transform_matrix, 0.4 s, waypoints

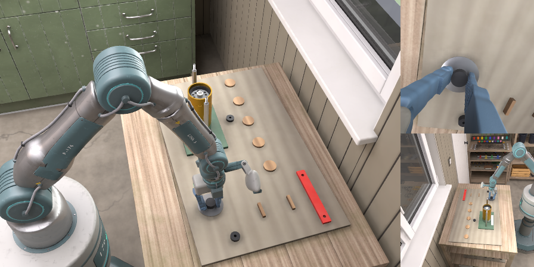R 515 109 34, 7 2 -100, 98 20 7, 31. Base. Camera 439 -571 1182, 3 64 -77, 100 -4 0
matrix: -0.199 0.977 0.071 0.515 0.980 0.199 0.017 0.109 0.002 0.073 -0.997 0.034; gripper: 0.031
base: 0.000 0.000 0.000

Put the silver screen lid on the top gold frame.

matrix: -0.215 0.972 0.093 0.495 0.977 0.214 0.023 0.180 0.003 0.096 -0.995 0.164; gripper: 0.020
